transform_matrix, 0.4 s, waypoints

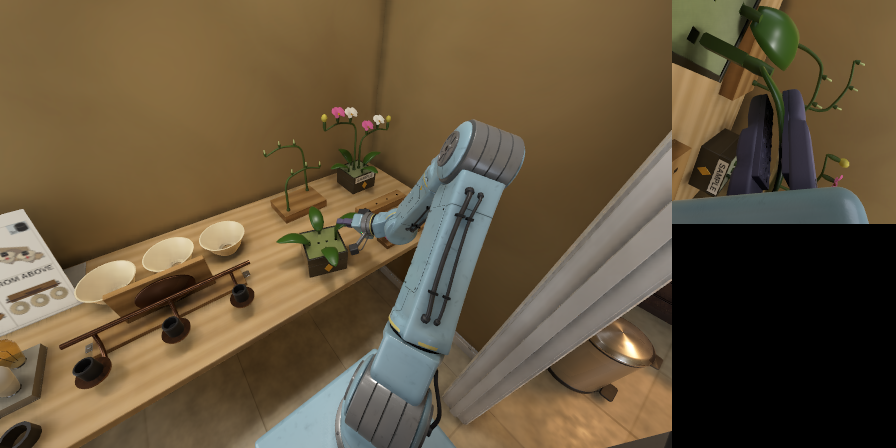R 504 -235 158, 86 39 -33, 5 58 81, 8. Camera 9 136 695, 61 -43 -66, -58 -82 0
matrix: -0.512 0.048 0.858 0.504 0.710 0.585 0.392 -0.235 -0.483 0.810 -0.333 0.158; gripper: 0.008

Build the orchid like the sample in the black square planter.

matrix: -0.502 0.032 0.864 0.504 0.709 0.587 0.391 -0.234 -0.495 0.809 -0.318 0.144; gripper: 0.000
